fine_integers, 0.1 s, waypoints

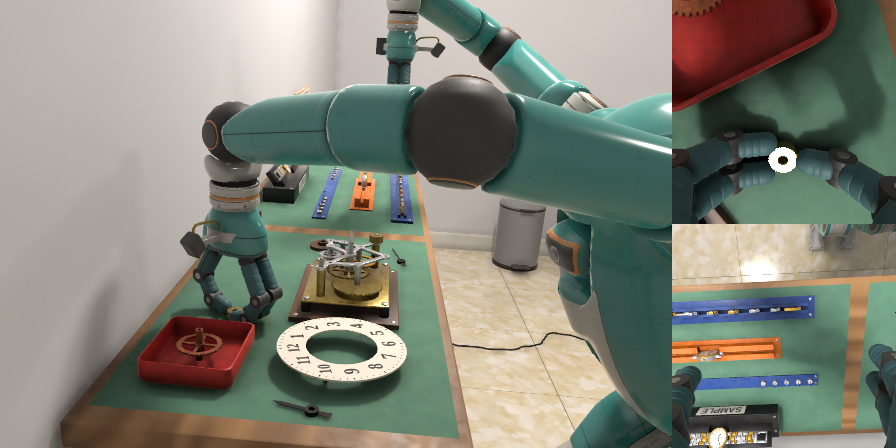R 416 -338 212, 0 0 -100, 0 100 0, 126, tips 0 -75 146, 12 74 147, -12 74 147. L 612 186 1, 0 -1 -100, 86 -51 0, 13, tips 0 17 130, 12 -13 131, -12 -13 131. Base. Camera 446 903 355, 6 -95 -30, -100 -8 5
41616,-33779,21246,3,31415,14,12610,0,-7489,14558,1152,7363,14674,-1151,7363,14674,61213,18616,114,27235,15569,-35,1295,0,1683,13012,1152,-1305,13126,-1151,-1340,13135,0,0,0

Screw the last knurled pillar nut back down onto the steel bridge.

41661,-33746,21256,4,31415,14,12610,0,-7487,14559,1152,7361,14675,-1151,7361,14675,61227,18601,163,27310,15367,29,973,0,1512,12829,1152,-1077,12957,-1152,-1090,12950,59,67,-1
